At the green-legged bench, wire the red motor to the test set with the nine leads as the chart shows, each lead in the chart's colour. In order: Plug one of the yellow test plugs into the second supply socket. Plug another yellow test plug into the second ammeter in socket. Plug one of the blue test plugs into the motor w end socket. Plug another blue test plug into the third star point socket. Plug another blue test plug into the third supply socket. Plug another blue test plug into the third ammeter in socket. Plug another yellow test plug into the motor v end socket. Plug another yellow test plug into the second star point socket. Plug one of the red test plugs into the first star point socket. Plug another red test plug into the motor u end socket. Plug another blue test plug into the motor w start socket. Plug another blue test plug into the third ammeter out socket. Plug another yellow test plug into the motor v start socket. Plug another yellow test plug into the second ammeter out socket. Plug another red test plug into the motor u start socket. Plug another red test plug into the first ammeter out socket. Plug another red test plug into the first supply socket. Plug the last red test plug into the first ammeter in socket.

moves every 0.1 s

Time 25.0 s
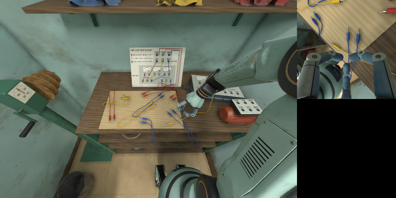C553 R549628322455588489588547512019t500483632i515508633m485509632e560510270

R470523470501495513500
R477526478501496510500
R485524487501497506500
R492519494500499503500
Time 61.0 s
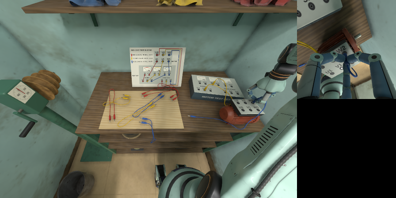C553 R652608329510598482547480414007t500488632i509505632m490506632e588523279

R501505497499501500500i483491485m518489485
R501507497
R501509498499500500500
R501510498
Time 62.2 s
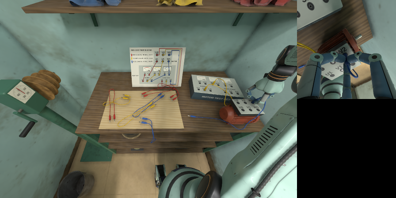C553 R652610329510598483547480414007t500488631i509505631m490507632e589523279

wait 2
Rm517489486
Rt500507496i491495494m509494494
R501503500t500499500i499500500m501500500
R501502500t500497500i502501500m498501500
R501500500t500495500i503502500m497502500
R499495502i503502500
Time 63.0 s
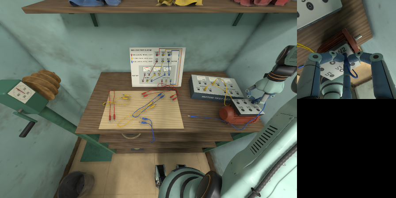C553 R652610329510598482547480414014t500484631i511507632m487509632e588523280

R495487504t500498500m498501500
R486480504504497501500
R477478502508494503500i502501500
R466485494513490503500t500500501i502501500m499500500
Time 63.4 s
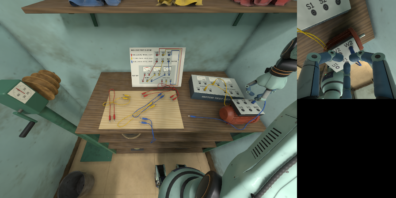C553 R644602331509599491552488416017t500483631i514508632m486509632e584519275

R457496487517487502500t500499501
R454507482517485500500i501501501
R455515481516484498500
R455520482513482497500
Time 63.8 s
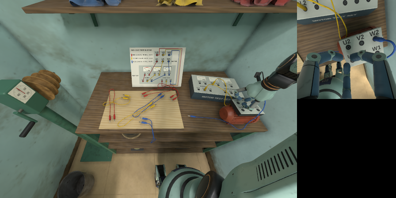C553 R625606324509598518571506430019t500482632i515509633m485509632e567506258

R453523483508481497500
R451526486503480500500
R452528491500479505500
R454530499497479512500
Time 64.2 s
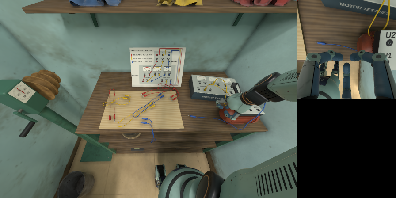C553 R603618319500597524589511455019t500482632i515509633m485509632e559503251

R457533506494479519500
R462535511495479526500
R467537513497481529500
R476534511499486526500
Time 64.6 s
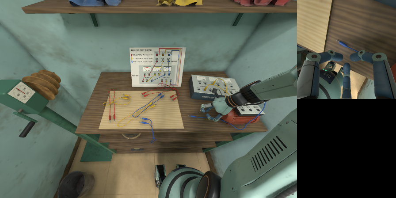C553 R586633323460591512589542480019t500482632i515509633m485509632e571510267

R485530507500491521500
R491524503501495514500
R495518502501498508500
R498510501500499504500
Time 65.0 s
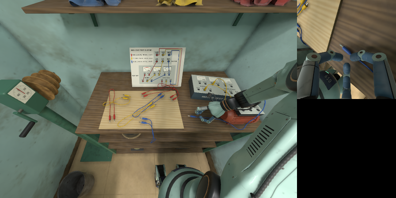C553 R582641324444582510581557486019t500482632i515509633m485509632e581520279

hold
R500500500
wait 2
R498502500
R496503501
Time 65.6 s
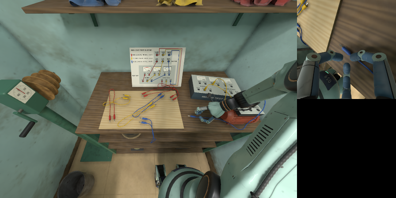C553 R582642325443582510581558486019t500482632i515509633m485509632e582521280

R496503501
R496503501500500499500
R495504501
R495504501
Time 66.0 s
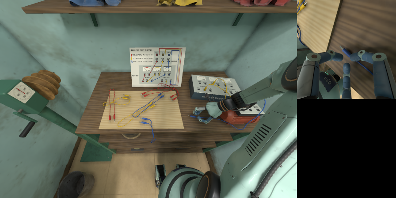C553 R580644325444582509581557486019t500482632i515509633m485509632e582521281

R496504501500501500500
R496503501
R496503501
R496503501
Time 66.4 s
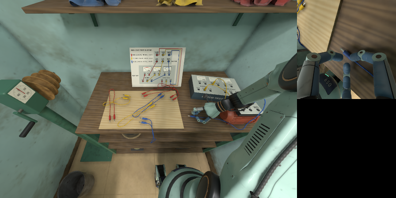C553 R578645326444582510581557485019t500482632i515509633m485509632e581522282

R495503500
R495504500500500499500
R497505501
R499505501
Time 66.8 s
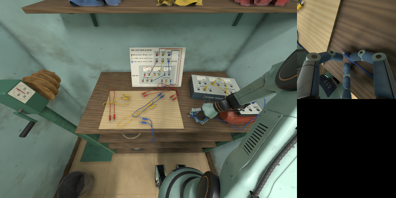C553 R576647326445583510581556485019t500482632i515509633m485509632e581522283

R499505501
R499505500
R499505500
R499506500
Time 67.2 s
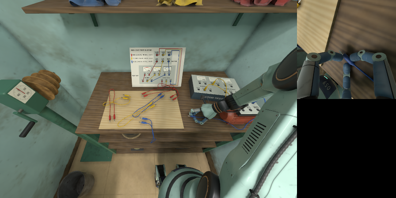C553 R575649326445583510581556485019t500482632i515509633m485509632e581523284

R500506500
R500499500m499501501
Rm499502502
hold
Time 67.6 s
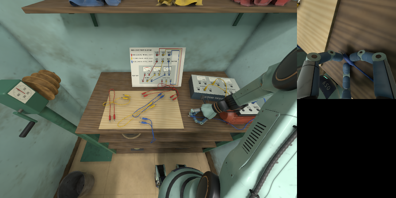C553 R576649326445583510582556485019t500482632i515508633m485508632e581523284

hold
R500500500
hold
R500501500
R500502500
R500502500
Rm500501500
Rm500501500
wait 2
R499502500501500501500t500505500i496498500m504498500
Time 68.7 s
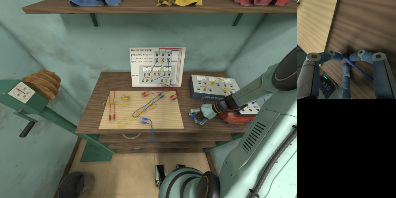C553 R576650326445583510582556485019t500482632i515508633m485508632e581523284

hold
R500501500500500501500t500505500i495498500m504499500
R500501501t500502500i495498500m504499500
Rt500500499i498499499m502500499
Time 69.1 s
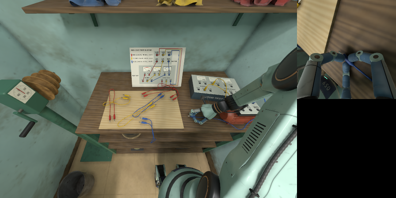C553 R576650326444582510581557485011t500487632i512506633m487506633e582524284

Rt500502498i496498496m505498496
Rm506498496
Ri495498496m506498496
R500498500t500502499i494498496m507498496
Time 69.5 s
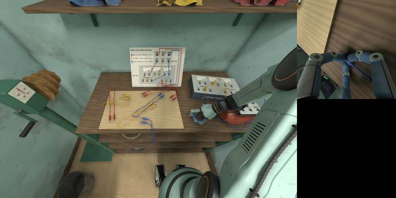C553 R576650326444582510581557485010t500488631i512505632m488505632e582524285

R500493500t500503499i493498495m508497495
R499486500i492498495
R499481500m509497494
R500479500i491498494
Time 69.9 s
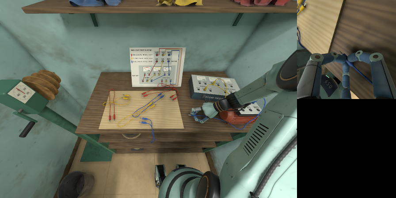C553 R575645326444582510581557486008t500490630i512505632m488505632e580521281

R501480500
R500488500
hold
R500500500t500500501
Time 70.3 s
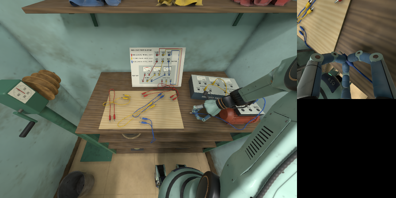C553 R575639326444582510581557486008t500490630i512505632m488505632e578518278

Rm510497493
R500499500
R500492500
R501483500
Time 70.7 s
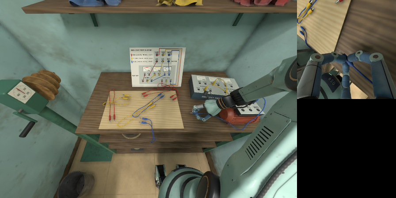C553 R575637326444582510581557486008t500490630i512505632m488505632e577517277

R502471501499501498500i490499494m510498493
R503462502497501495500
R510452505495502490500t500500501
R519446509493503487500
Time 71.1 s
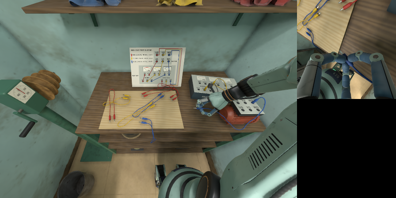C553 R578621327451587508585549482008t500490630i511506632m488505632e570511268

R531453514492504485500
R543466518492504483500
R552480523491504482500t500499501
R556492524491505481500
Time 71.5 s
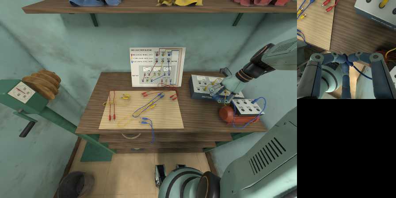C553 R596606334474597499593524472008t500490631i511506632m488505632e569510268

R557499525492505480500
R558501525492505478500
R556502524493505478500t500500501
R557501525493505478500m511498492
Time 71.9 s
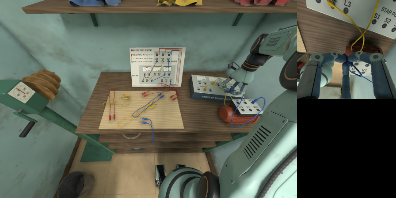C553 R619605343500599489593496464009t500489631i511506632m488505632e576519280

R558502525494505479500
R558504525494505479500
R557510524495504480500
R553517523496503482500
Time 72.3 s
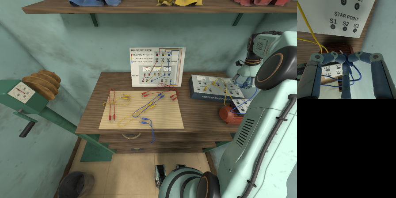C553 R648606354531593478583463458009t500489631i511506632m488505632e585534294

R542527518497502485500
R528534512498501488500
R514532507499501492500
R505525503499500495500
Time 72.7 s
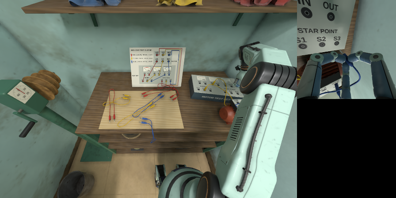C553 R661618360545585473574448457009t500489631i511506632m488505632e590548302

R502516501
hold
hold
hold
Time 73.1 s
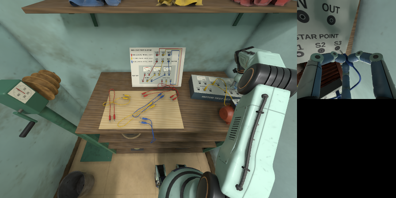C553 R662621360547584473573446458009t500489631i511506632m488505632e590549303

hold
R499502500
R498505499
R498506499
R498505500
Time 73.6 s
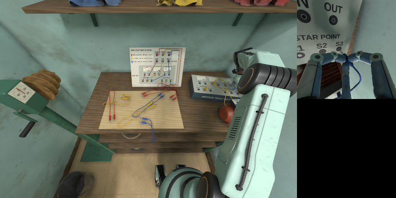C553 R661623360547584473573446458009t500489631i511506632m488505632e590549303

R499505500
R500505500t500499501
R500504500
hold
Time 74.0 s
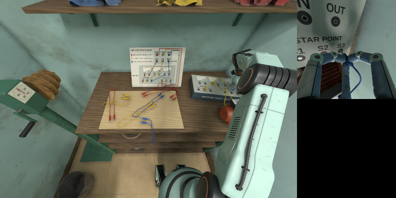C553 R661625360547584473573446458009t500488631i511506632m488505632e590550304

R500500500t500500501
hold
Rt500502500i488497492m513497490
R499499501t500504499i486496490m516496488
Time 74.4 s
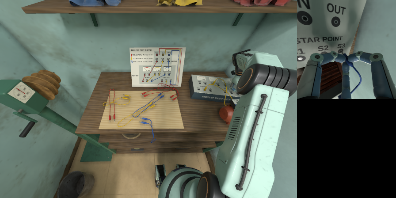C553 R661625360547584473573446458009t500488632i511506632m488505632e590550304

R497499503t500504498
R496500504
R496501504
R497502503t500502499m515496488
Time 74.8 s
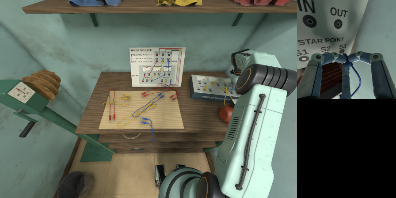C553 R660625361547584473573446458008t500491631i511506632m488505632e589550304

R499505501t500504496i488494491m512494491
R500507500
R500507500
R500508500t500503498
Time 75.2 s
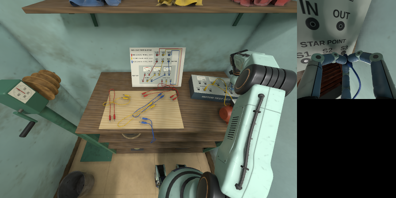C553 R659626362547584473573446458007t500492629i512505632m488505632e589551305

hold
Rt500502499
Rt500502500m513495491
hold
R500500500
hold
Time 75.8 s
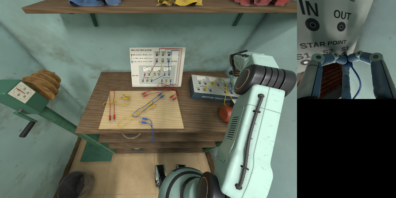C553 R659627361547584473573446458007t500492629i512505632m488505632e589551305

Ri487495491
Ri487495490
Rt500501500i489496492m511496492
R500502500i495498497m505498497
R500503500t500499500i501500500m499500500
Rt500497500i502501500m498501500
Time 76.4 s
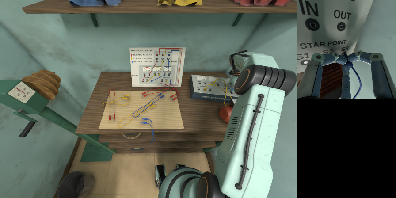C553 R659627362547584473573446458007t500492629i512506632m488505632e590551305

R500503500t500494500i504502500m496502500
Ri504503500m496503500
Rt500496501m498502500
Rt500496502m499502500
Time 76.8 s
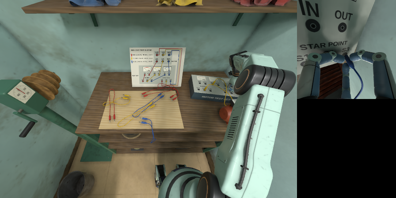C553 R659628361547584473573446458018t500486629i516508632m484508632e590551305

Rt500496503
R501499500502500503500
R501497500504500507500t500497502
R502496499506500511500
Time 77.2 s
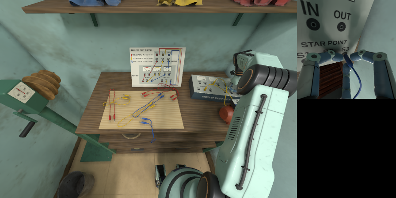C553 R659627361541588476576453456021t500482632i517509632m484509632e591550304

R504497498508500514500
R505497498509500516500i500501500
R504497498509500516500m500500501
R502498499507500511500
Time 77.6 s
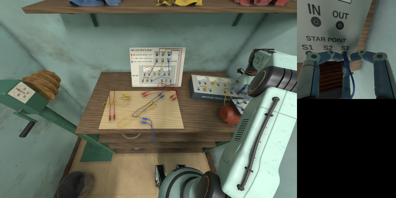C553 R660626361520597488584477451021t500482632i517509632m484509633e597549300

R501499499503500505500
hold
hold
hold
Rt500504501i496498501m505498500
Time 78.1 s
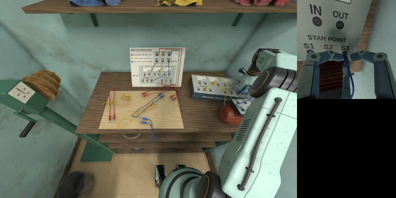C553 R660626361518598490585480451021t500482632i517509632m484509633e598549299

hold
Rt500504500i496498500m505498499
Rt500505500i495497500m505497500
Ri495497500m505497500
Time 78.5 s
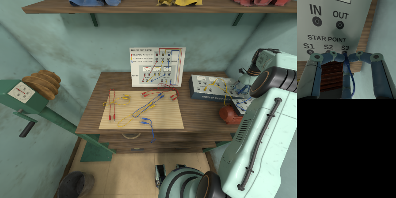C553 R660626361518598490585480451010t500487633i511507633m489507633e598549299

Rt500499500i495497500m500500499
Rt500505497i493496495m507496495
Rt500511493i486492489m514492489
Rt500512492i486492487m516491488
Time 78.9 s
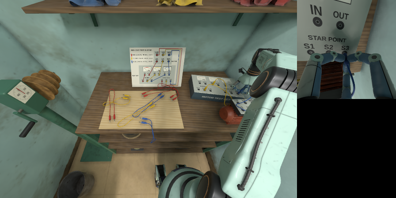C553 R660626361518598490585480451008t500487633i510505633m490506633e598549299

Rt500513491i485492487m516491487
Rt500514491i484491486m517490486
R501502499t500515489i482490484m519489484
R502504499t500516489i482490483m519489483
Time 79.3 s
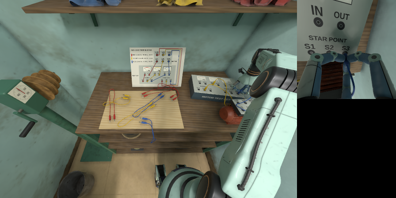C553 R660626361517598490585480451007t500488633i509505633m491506632e598549299

R502507499
R502509498
R502510498
R503512499
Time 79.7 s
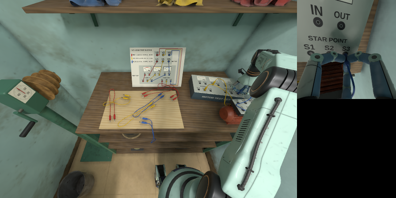C553 R660627361518598490585480451007t500488632i510505632m491506632e599549299

R503513499
R502514499
R502513498
R502516498
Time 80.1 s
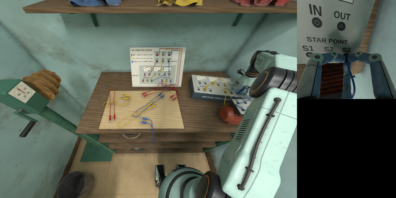C553 R661629362518598491585480451007t500489631i510506632m491507632e599550299

R503517498
R502501501500500500500
hold
hold
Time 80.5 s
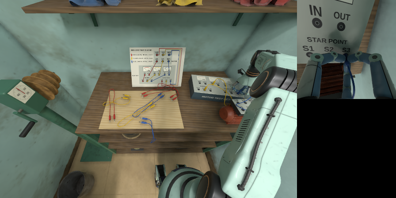C553 R660628361518598491585480451007t500488632i510506632m491507632e598549299

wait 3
Rt500514490i482489485m518488484
R501503500t500509493i488493490m513491490
Rt500500498i498499497m502497497
R501501501t500495500i505503500m495501500
R497495502t500494501i506504501m494502501
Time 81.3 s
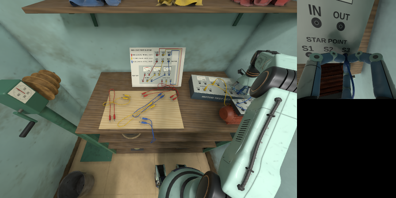C553 R660628361518598491585480451010t500487631i511506631m489507631e598549299

R491488502t500494502i506504502m494503502
R482481501500499501500t500498501i502501501m496502501
R472478499499498503500m499501500
R459480495499496505500
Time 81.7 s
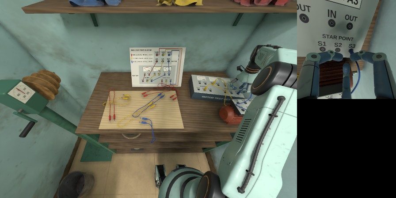C553 R653621362516598491586481452021t500482633i516509633m484509633e594543297

R448484491499494506500
R443491487498494507500m501499500
R442497486498494508500
R443501485499493509500
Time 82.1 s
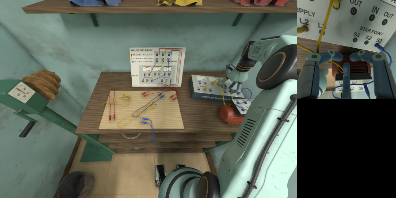C553 R628617357508599490591489461020t500482633i515509633m484509633e582529291

R443504484499492509500
R443506484499492510500
R442506484499492510500
R442506483499492510500
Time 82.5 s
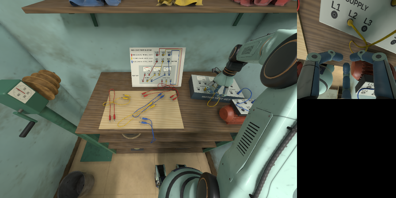C553 R603619350496599490596501472019t500482633i515509633m485509633e572520284

R442506483500491511500
R443506484501491511500
R443507484501491511500
R442507484501491511500
